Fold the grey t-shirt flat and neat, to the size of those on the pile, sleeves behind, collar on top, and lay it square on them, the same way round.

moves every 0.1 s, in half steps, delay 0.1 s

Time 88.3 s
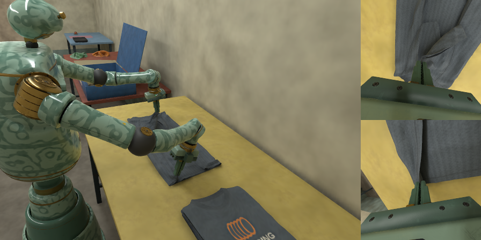C526 R501675464471594485584533543003e472605418 L471659589513599506412514455003e393606576

R510502502 L510522506502500494500
R510502504500500498500 L510522506502500494500
R508504504502500496500 L508520508504500494500
R508504502 L508520508504500494500
R508504502 L508522508502500496500
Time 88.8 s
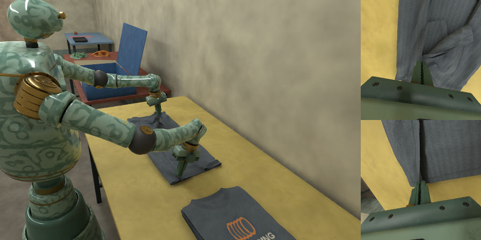C526 R504676465473595486585531544003e472605420 L474666591517598509413519455003e393608574

R510506504500500498500 L508522508502500496500
R510506504502500496500 L508522506504500494500
R508506502502500496500 L506522506504500494500
R508506500 L504520506502500496500
R506506500500500498500 L504516506502500496500
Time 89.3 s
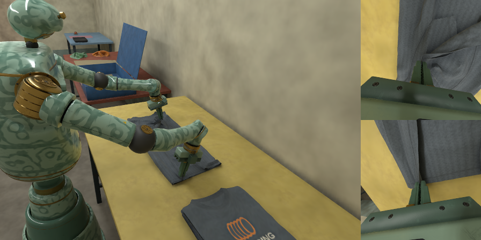C526 R506678466474596487585529544003e472606423 L476672594522597511414524456003e395609571

R504504502 L504512504
R502504502500500498500 L502508500500500498500
L500502500
hold
hold
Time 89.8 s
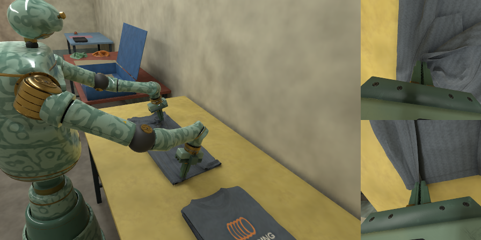C526 R507679466476596487586528544003e471606424 L477675594523597511414526456003e395609571

hold
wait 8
R504500502504500494511 L504500502502500496511
R508500504506500490525 L508502504504500492525
R510500506506500488500 L510500504504500492500
R514500506506500488500 L514500506504500492500
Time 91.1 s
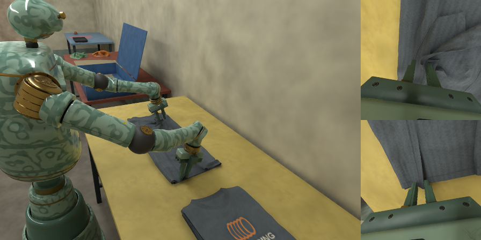C526 R509679467480598490587522545028e472606420 L478675595527595513415530456028e394610571

R518502508506500486500 L518500508504500492500
R522502511508500484500 L518498508504500492500
R522500511508500484500 L518494510506500490500
R522496511506500486500 L518492510504500492500
R518486508506500490500 L514482508502500496500
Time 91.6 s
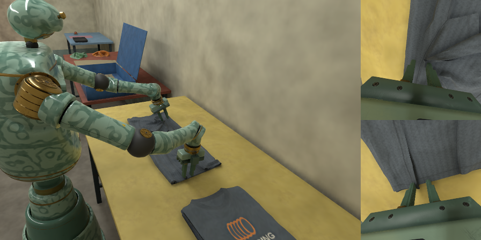C526 R514680469494600497589507546028e471607418 L483675597534593517418538458028e396609570

R514474506504500492503 L506470502
R506460498504500492500 L492460494498500504500
R498452490502500494505 L478452485494500510500
R492446484 L467454473492500516500
R487446480500500500505 L457462467490500518500
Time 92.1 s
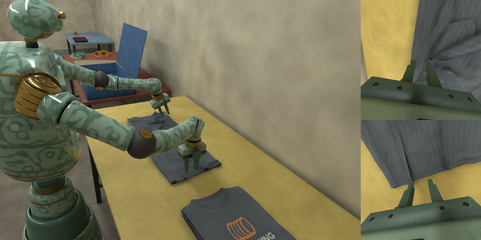C526 R516669468501600500589499546035e473603410 L481664595528595514416532457028e394607574

R481452477 L449472461489500520500
R479458477500500502505 L447482461489500522500
R482468482 L455492465490500518500
R488480486 L469498475492500514500
R492492492 L482500486496500510500
